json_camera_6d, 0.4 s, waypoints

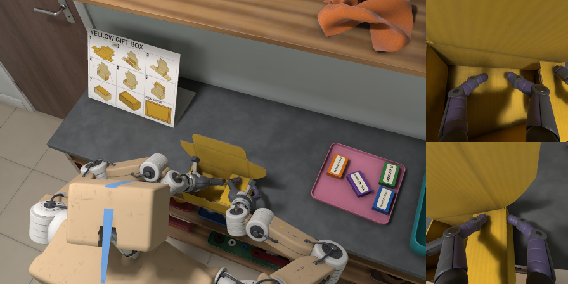R 110 140 1493, 16 -38 91, 89 45 3, 36, tips 0 -26 146, 0 27 147. L 13 136 1567, 62 2 79, 78 4 -62, 33, tips 0 25 146, 0 -24 146. Base. Camera 1397, -11 -55 -83
{"right": {"position": [0.110, 0.140, 1.493], "rotation": [0.425, -0.807, -0.411, 0.890, 0.454, 0.028], "gripper": 0.036, "thumb": [0.000, -0.026, 0.146], "index": [0.000, 0.027, 0.147]}, "left": {"position": [0.013, 0.136, 1.567], "rotation": [0.045, -0.999, -0.005, 0.784, 0.038, -0.619], "gripper": 0.033, "thumb": [0.000, 0.025, 0.146], "index": [0.000, -0.024, 0.146]}, "base": [0.000, 0.000, 0.000]}

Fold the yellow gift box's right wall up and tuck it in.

{"right": {"position": [0.112, 0.157, 1.520], "rotation": [0.144, -0.924, -0.354, 0.909, 0.265, -0.323], "gripper": 0.009, "thumb": [0.000, -0.018, 0.143], "index": [0.000, 0.011, 0.142]}, "left": {"position": [0.012, 0.140, 1.574], "rotation": [0.047, -0.999, 0.013, 0.783, 0.029, -0.622], "gripper": 0.065, "thumb": [0.000, 0.025, 0.146], "index": [0.000, -0.057, 0.148]}, "base": [0.000, 0.001, 0.000]}
